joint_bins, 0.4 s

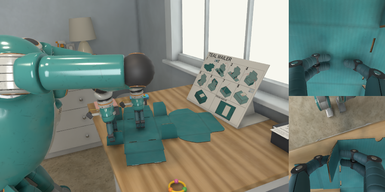R joints 100 47 -95 130 70 -74 34, 330 -77 35, 8 -2 -100, 26 96 0, 15, tips 0 -18 130, 12 14 131, -12 14 131. L joints 84 35 -71 89 71 -84 -34, 486 43 2, 1 0 -100, 25 97 0, 28, tips 0 23 129, 12 -21 130, -12 -22 130. Torso joints 435. Base. Camera 179 -933 524, 31 89 -34, 93 -35 -7

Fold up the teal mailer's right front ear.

128 127 129 128 129 128 128 4 128 132 128 128 123 128 128 123 128 129 128 128 129 129 127 128 75 128 129 128 128 127 128 128 127 129 128 128 128 128
